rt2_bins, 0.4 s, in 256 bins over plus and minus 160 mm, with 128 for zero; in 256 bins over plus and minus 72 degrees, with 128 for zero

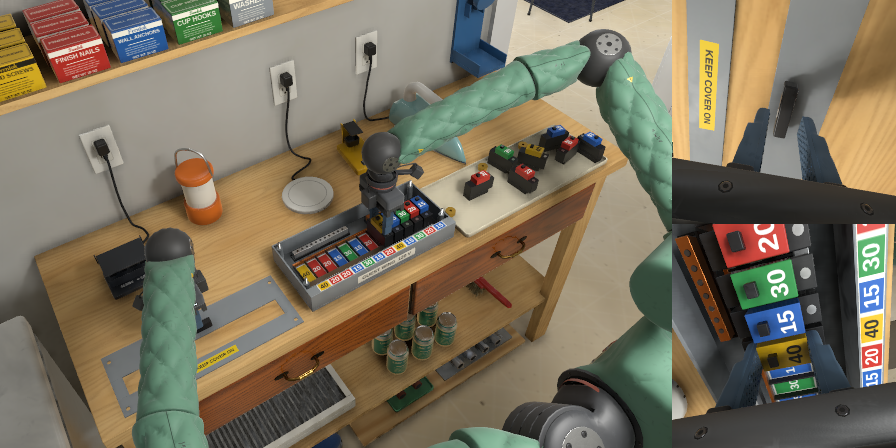R 695 113 65, 0 0 -100, -100 4 0, 41. L 713 587 54, 0 0 -100, 100 -4 0, 28. Base. Camera -66 719 1066, 59 -37 -72, -56 -83 -3

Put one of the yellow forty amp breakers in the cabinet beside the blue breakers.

0 127 128 120 128 128 128 180 127 128 128 128 128 128 190 128 128 128
